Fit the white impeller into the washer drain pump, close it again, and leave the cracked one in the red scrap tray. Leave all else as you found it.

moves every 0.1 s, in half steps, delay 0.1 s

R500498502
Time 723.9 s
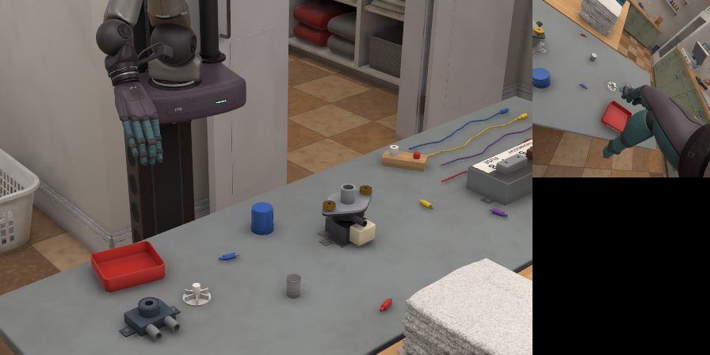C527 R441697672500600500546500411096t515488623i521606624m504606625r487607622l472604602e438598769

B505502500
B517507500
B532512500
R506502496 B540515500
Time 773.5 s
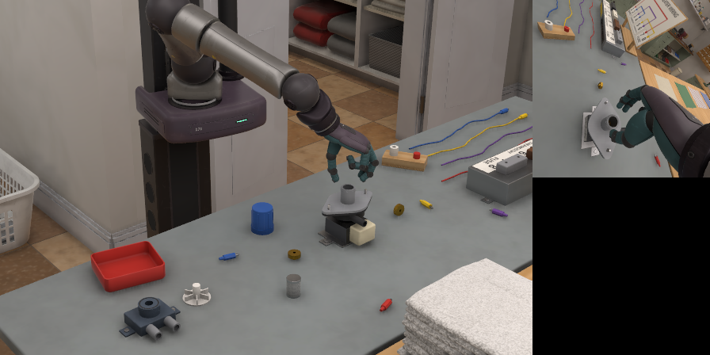C527 R549717680500600500599500517044t515517624i523576625m506576625r490540566l479539559e451636716

hold
hold
R502514504
R502530504
R502542504500498500500
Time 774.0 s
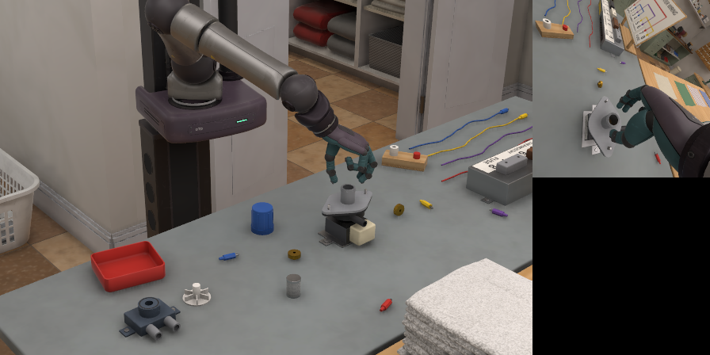C527 R549719680500600500599500517044t515517624i523576625m506576625r490540566l479539559e451637715

R500540502t500505500i500495500m500495500
R500528502
Rt500505500i500495500
Rt500504500i500495500m500495500
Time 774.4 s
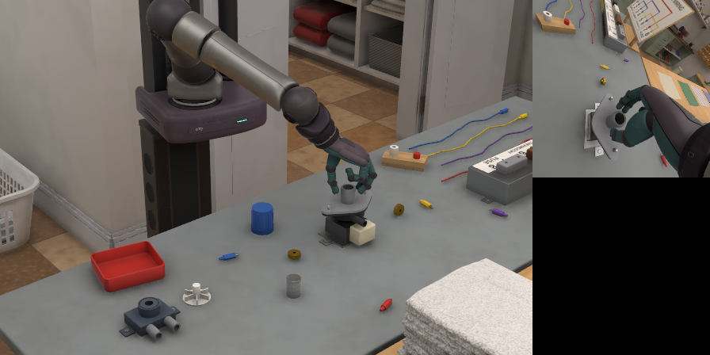C527 R549725680500600500598500517036t515521624i523572625m506572625r490540566l479539559e452640713

Rt500504500i500495500
R498498502t500504500i500495500m500495500
Rt500505500i500495500m500495500
Rt500499500i500499500m500495500
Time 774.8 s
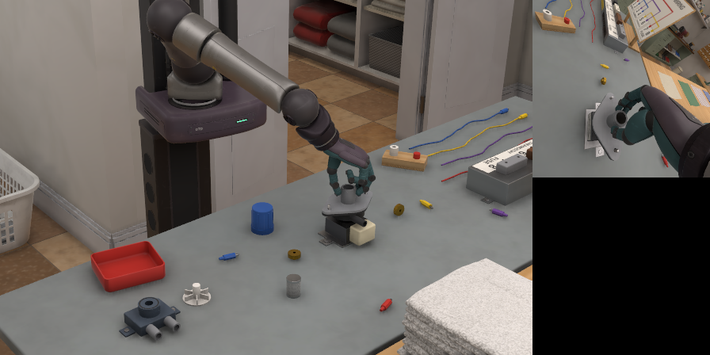C527 R549725680500600500598500517027t515524625i524566626m506567626r490540566l479539559e452640713

Rt500505499i500497499m500499499
R498492502t501512497i499495498m500497498r500500497l500501498
R498478502t502517496i499494498m500496498l501500497
R496462504m500495498r500500497l501501497
R494446508i499492498m500493498r500500497l501501497
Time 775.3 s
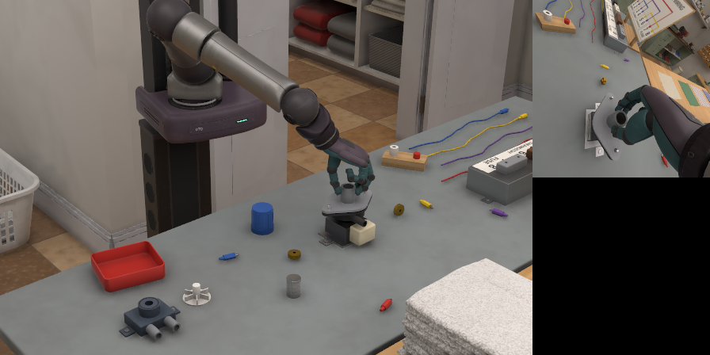C527 R549723680500600500598500517025t515526624i524566625m506567625r490540563l479539557e452638714

R481442525r500500497
R461448553t501514496r500500497l500500498
R442464578r500500497l500500498
R428484596
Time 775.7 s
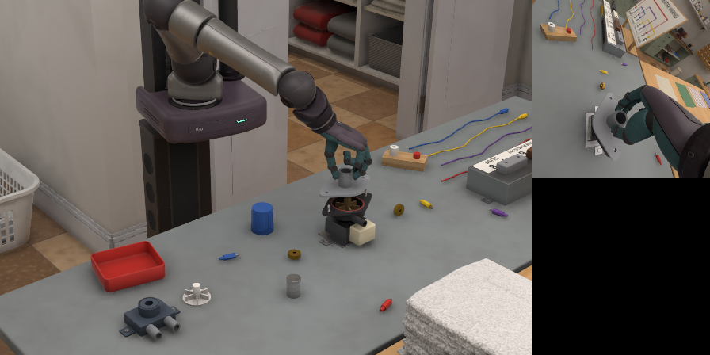C527 R546715683500600500598500517025t515526624i524566625m507566625r490540560l479540555e449633718

R426514598r500501497l500501498
R434548590500500502500
R448582571
R463606551r499501499l500501499
